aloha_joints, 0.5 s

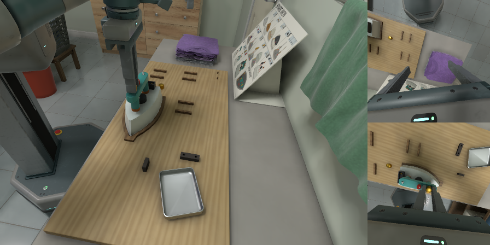R joints -36 105 57 127 112 -99 -112, 407 -419 156, 0 0 -100, -32 -95 0, 19. L joints 119 5 -99 62 -62 98 -124, 660 -14 263, 0 0 -100, 0 100 0, 128. Torso joints 540. Base. Camera 394 -882 448, 24 69 -68, 96 -28 6
[2.079, 0.092, -1.733, 1.075, -1.074, 1.715, -2.162, 1.00, -0.629, 1.827, 1.002, 2.210, 1.951, -1.723, -1.953, 0.15, 0.540, 0.000, 0.000, 0.000]

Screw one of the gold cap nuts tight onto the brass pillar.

[2.079, 0.091, -1.733, 1.074, -1.074, 1.716, -2.163, 1.00, -0.539, 1.841, 0.893, 2.209, 1.959, -1.690, -0.673, 0.00, 0.540, 0.000, 0.000, 0.000]
